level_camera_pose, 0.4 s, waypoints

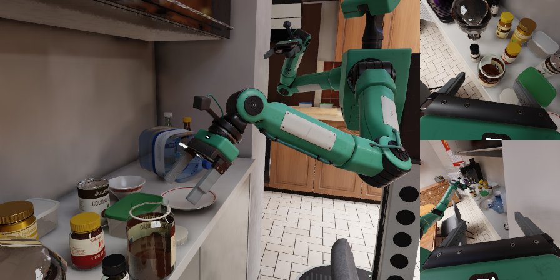R 291 -54 1419, -62 38 -68, -72 5 69, 110. L -55 227 594, -62 71 -32, -45 0 89, 110. Camera 1316, 0 22 98, 100 0 0
R573486605438538432428505569110 L486557399438571468455500589110

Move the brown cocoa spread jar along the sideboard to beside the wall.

L472575393
